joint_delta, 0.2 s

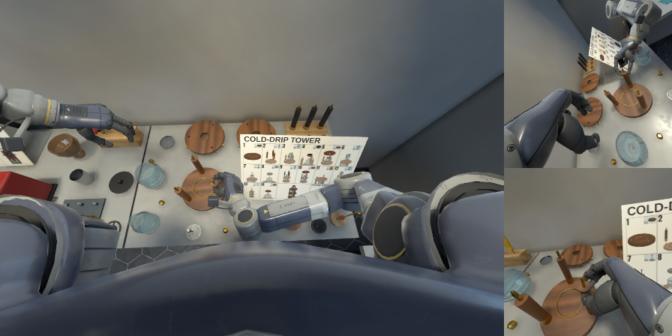R joints 24 30 -125 100 -33 -75 147, 310 118 139, 23 67 -71, 95 -30 3, 16, tips 12 33 123, 26 64 126, 5 64 125, -10 42 56, -22 41 51. L joints 87 89 -96 87 129 -73 -79, 402 372 313, 2 -5 -100, -33 94 -5, 44, tips 15 -17 124, 24 -76 125, 6 -76 125, -10 -41 66, -21 -39 60. Torso joints 708. Base. Head -3 66. Camera 91 -1 766, 41 -2 -91, -5 -100 0

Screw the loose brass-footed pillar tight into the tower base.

R449399593457437423494485t509536482i495479492m500482491r500500500l500500500 L499499500498500500499500t500501500i500500500r500500499l501500499 B500500500
